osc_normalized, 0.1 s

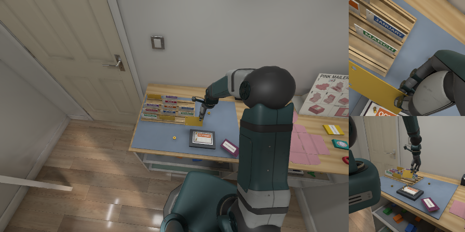R 474 254 152, -52 -4 -86, 84 14 -52, 0, tips 16 40 124, 21 51 125, 5 52 125. Base. Head 26 57. Camera 3 204 875, 48 24 -84, 44 -90 0

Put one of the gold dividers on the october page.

[-0.017, -0.047, -0.001, -0.047, 0.099, -0.013, 1.00, 0.000, 0.000, 0.000, 0.000, 0.000, 0.000, 0.000, 0.000, 0.000, 0.000, 0.000, 0.000, 0.000, 0.000]
